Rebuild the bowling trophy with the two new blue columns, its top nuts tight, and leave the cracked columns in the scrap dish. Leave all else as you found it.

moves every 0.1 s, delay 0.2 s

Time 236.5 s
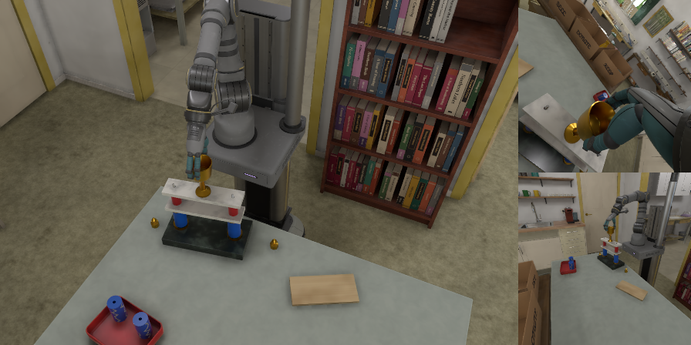C547 R465715461500600500476500403061t513501605i519575606m504575605e476663565

hold
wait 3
R499491499t500505500i500495500m500495500
R500482499t500511500i500489500m500489500
R501477499t500511500i500489500m500489500
R504480499t500510500i500490500m500488500
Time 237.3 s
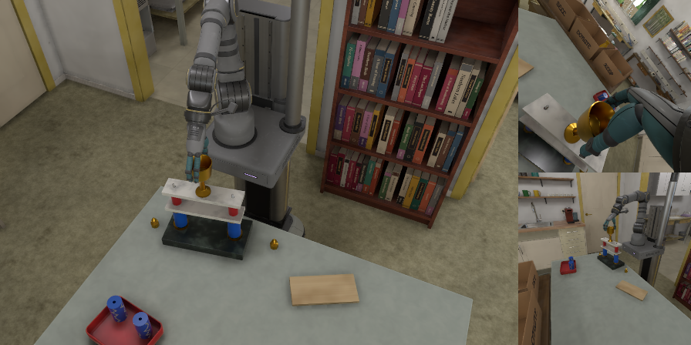C547 R465714461500600500476500403074t513496605i518583606m504583606e476663565

R513492497500498500500t500497500i500489500m500488500
R523506494500497500500t500503500i500498500m500498500
R536521492500496500500t501517498i500491499m500496499
R545529490500495500500t500504500i500497500m500497500
R551535489501494500500t500503500i500496500m500496500
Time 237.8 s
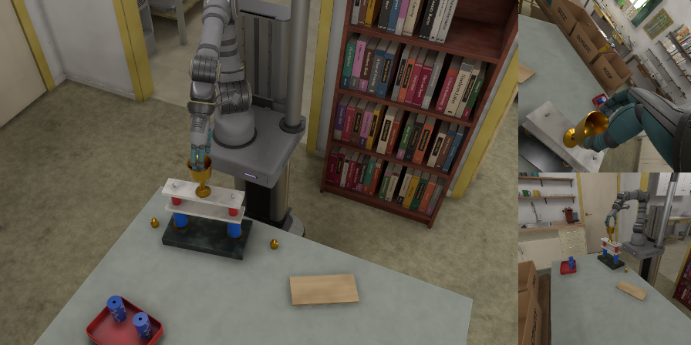C547 R469708460500600500478500402049t513504605i518567606m504566606e476662565

R553534488500494499500t499500500m499500500
R552536489500494499500t501517497i500490498m500496499
R551538489500493499500t500502500i500499500m500499500
R547542490500493500500t500505500i500498500m500497500
R543546491500494500500t499495501i500505501m500501501
